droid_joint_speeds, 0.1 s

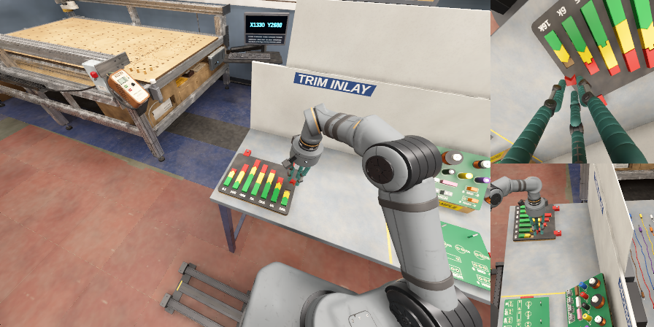R joints 55 -95 41 73 -22 77 9, 493 157 58, 1 1 -100, -16 99 1, 27. Torso joints 700. Base. Camera 12 196 676, 60 23 -77, 35 -94 0

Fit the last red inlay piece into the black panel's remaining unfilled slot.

[0.15, -0.29, -0.03, 0.15, 0.10, -0.17, -0.62, 0.81, 0.004, 0.000, 0.000, 0.00]
